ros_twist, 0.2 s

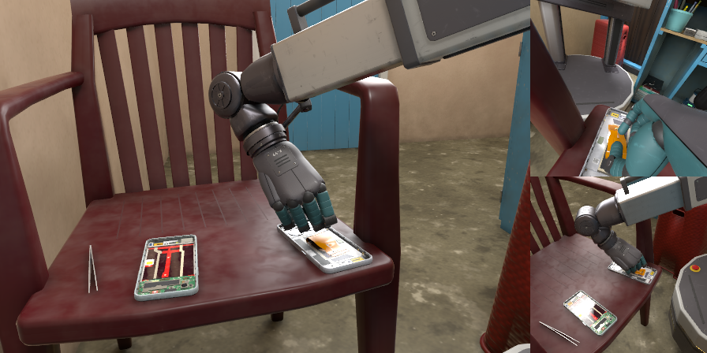R 495 29 465, -17 -36 -92, -83 56 -7, 0, tips 17 34 104, 18 61 105, 6 36 85, -9 31 78, -18 33 69. Camera 186 525 719, 61 -73 -29, -77 -63 -3

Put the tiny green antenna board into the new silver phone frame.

twist: {linear: {x: -0.014, y: -0.013, z: -0.015}, angular: {x: -0.08, y: 0.01, z: 0.13}}
gripper: {position: 0.000}
thumb: {thumb_x: 0.000, thumb_y: 0.000, thumb_z: 0.000}
index: {index_x: 0.000, index_y: 0.000, index_z: 0.000}
middle: {middle_x: 0.001, middle_y: -0.002, middle_z: 0.006}
ring: {ring_x: 0.000, ring_y: 0.000, ring_z: 0.000}
little: {little_x: 0.000, little_y: 0.000, little_z: 0.000}
